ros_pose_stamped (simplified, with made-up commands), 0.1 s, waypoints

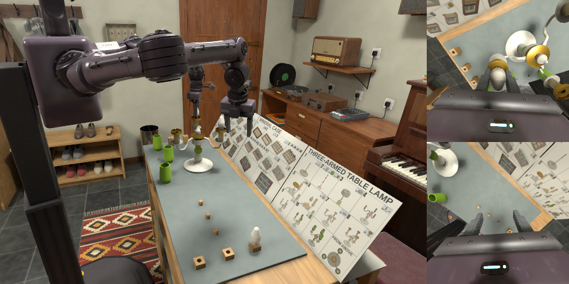R 530 -361 370, 18 11 -98, 53 -85 0, 68. L 647 151 276, -2 -1 -100, -63 -78 2, 33. Base. Camera -22 -1033 714, 50 76 -41, 84 -55 1
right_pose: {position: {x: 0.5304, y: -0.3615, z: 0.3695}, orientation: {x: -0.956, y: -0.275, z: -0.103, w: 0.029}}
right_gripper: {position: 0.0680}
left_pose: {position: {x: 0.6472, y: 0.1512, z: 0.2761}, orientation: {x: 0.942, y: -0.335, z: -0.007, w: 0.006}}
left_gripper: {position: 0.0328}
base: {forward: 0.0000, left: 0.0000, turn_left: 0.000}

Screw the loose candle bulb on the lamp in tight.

right_pose: {position: {x: 0.5311, y: -0.3622, z: 0.3687}, orientation: {x: -0.954, y: -0.280, z: -0.101, w: 0.028}}
left_pose: {position: {x: 0.6474, y: 0.1514, z: 0.2742}, orientation: {x: 0.790, y: -0.613, z: -0.005, w: 0.009}}
left_gripper: {position: 0.0000}
base: {forward: -0.0001, left: -0.0003, turn_left: 0.000}
